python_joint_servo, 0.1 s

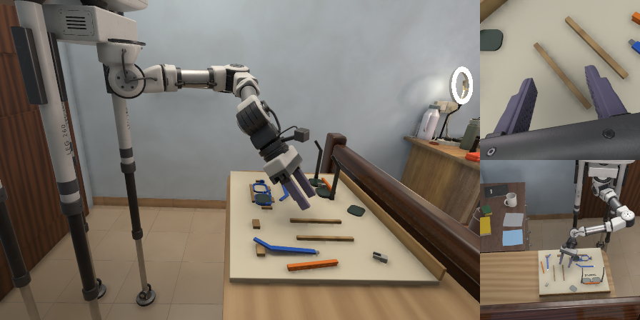R joints -34 94 101 115 133 63 -75, 791 -223 73, 64 -22 -74, -35 -94 -2, 54. Torso joints 665. Base. Camera 677 -740 348, -9 93 -35, 99 12 6
arm.servo_j([-0.585, 1.634, 1.765, 2.003, 2.326, 1.091, -1.308])
arm.gripper.move(0.054)
torso.move(0.665)
base.move(0.000, 0.000, 0.000)

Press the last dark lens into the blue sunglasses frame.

arm.servo_j([-0.447, 1.624, 1.751, 1.854, 2.325, 1.296, -1.521])
torso.move(0.659)
